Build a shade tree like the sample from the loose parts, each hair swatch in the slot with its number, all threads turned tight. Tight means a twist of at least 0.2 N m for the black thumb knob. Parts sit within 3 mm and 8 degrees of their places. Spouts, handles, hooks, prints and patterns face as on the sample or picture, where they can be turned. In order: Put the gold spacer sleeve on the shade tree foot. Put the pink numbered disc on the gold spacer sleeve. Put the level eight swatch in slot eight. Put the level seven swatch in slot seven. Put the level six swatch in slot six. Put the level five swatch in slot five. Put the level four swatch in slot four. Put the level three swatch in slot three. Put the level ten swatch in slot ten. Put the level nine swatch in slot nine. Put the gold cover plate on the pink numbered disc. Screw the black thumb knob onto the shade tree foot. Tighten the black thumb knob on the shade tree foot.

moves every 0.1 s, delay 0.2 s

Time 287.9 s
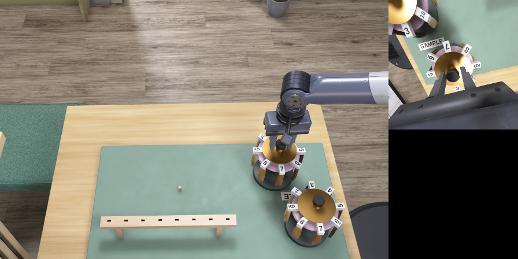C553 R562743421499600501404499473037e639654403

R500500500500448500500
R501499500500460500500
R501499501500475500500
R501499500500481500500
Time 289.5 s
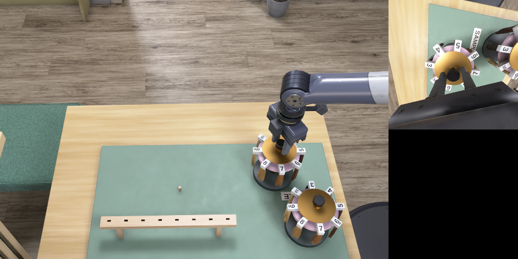C553 R562743421500600500552500415037e639655403

R501499500500453501500
R501499500501447500500
R501499501501446500500
R500500500500446500500
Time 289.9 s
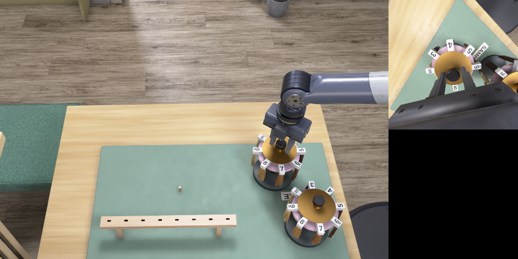C553 R562743421499600500592501462037e639654403

R501499500500445500500
R501499500500446500500
R501499500500446500500
R500500500500445501500
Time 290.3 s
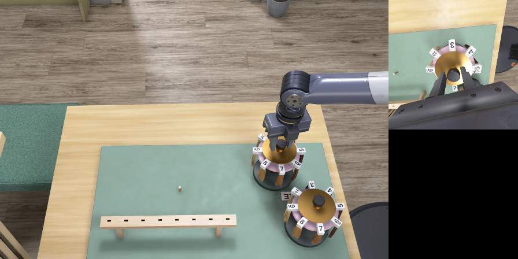C553 R562743421500600500591500541037e639655403

R500500500501450501487
R501499501501473500500
R501499500500500500500
R501500500499527500500
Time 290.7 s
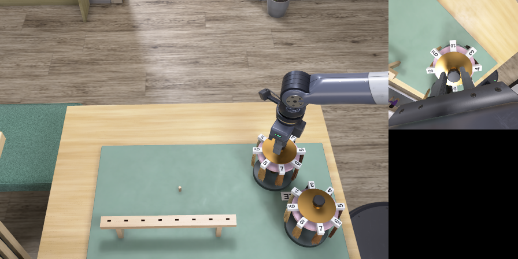C553 R562743421499600501547500588029e639655403

R500500500499546500500
R500501499499553500500
R500501499499555501500
R500502499499555501500
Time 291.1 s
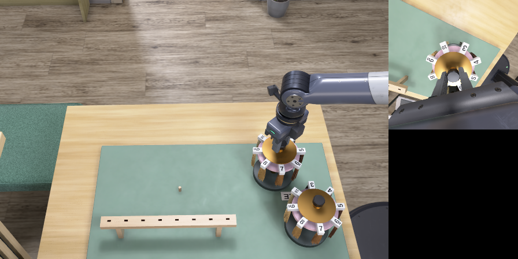C553 R562743422500600500588500548028e639655403

R500502499499554501500
R500502499499554501500
R500502499500555501500
R500502499500555501500
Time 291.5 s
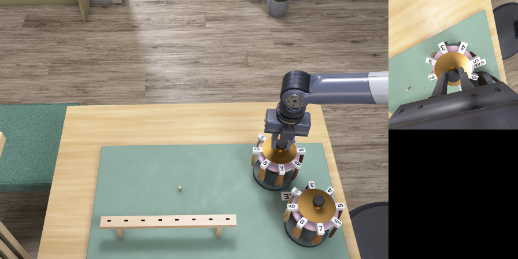C553 R562743422500600500595500468028e639655403

R499502499499554501500
R499502499500554501500
R499502499500551500500
R499502500500539500500
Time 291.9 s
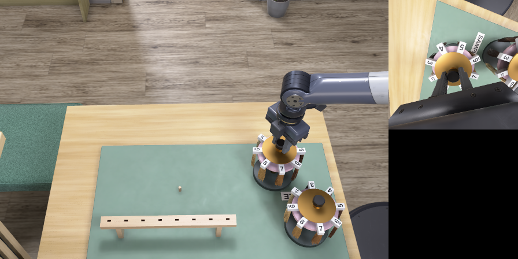C553 R562743421500600500541500409028e639655403

R499502500500526501500
R499502500500519501500
R499502500500518500500
R499502500500518500500
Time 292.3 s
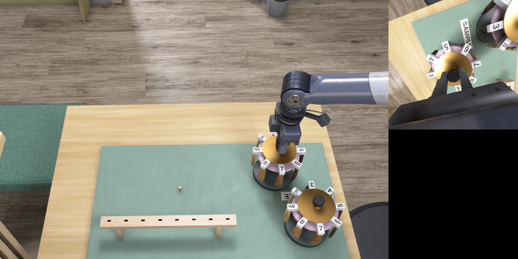C553 R562743421500600500496500400028e639654403

R499502500500518500500
R499502500500518500500
R499502500500518500500
R499502500500518500500
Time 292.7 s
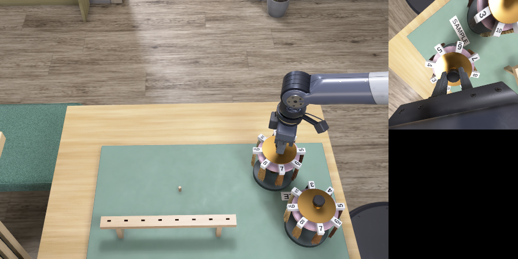C553 R562743421500600500468500405028e639655403

R499502500500518500500
R499502500500518500500
R499502500500520500500
R499502500500533500500
